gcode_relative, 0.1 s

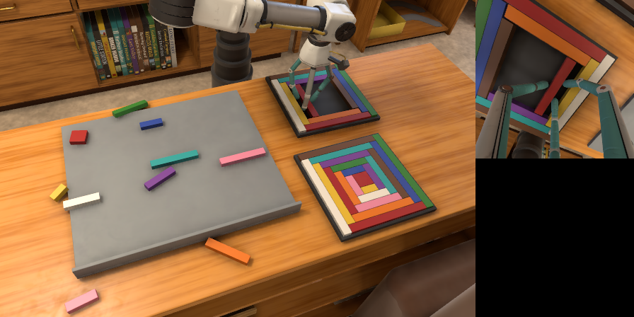R 426 72 21, -1 0 -100, -3 -100 0, 37, tips 0 -22 200, 23 13 199, -23 13 200. Base. Camera 1135 -414 776, -58 24 -78, 33 94 4

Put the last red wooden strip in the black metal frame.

G91 G1 X0.0 Y-0.3 Z1.1 A-2.5 B-0.2 C0.0 S33.4
M100 (thumb) 0.0 1.1 0.1
M100 (index) -0.8 -1.0 0.0
M100 (middle) 0.8 -1.0 0.0
